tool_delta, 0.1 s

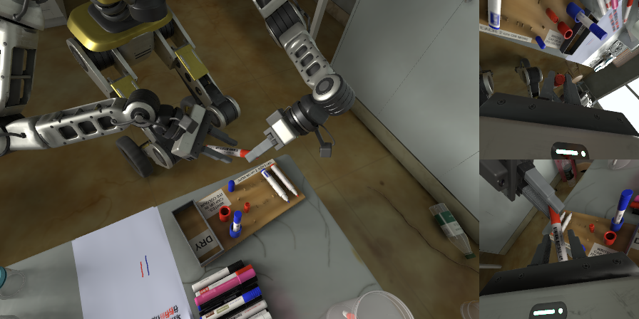R -3 497 336, 83 56 -9, -26 24 -93, 34. L 54 483 318, -66 73 -18, -45 -57 -68, 18. Base. Camera 670, 4 85 53, 100 -4 0

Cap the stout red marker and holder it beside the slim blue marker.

R500500489500500500500 L500500500500500500482 B500500500
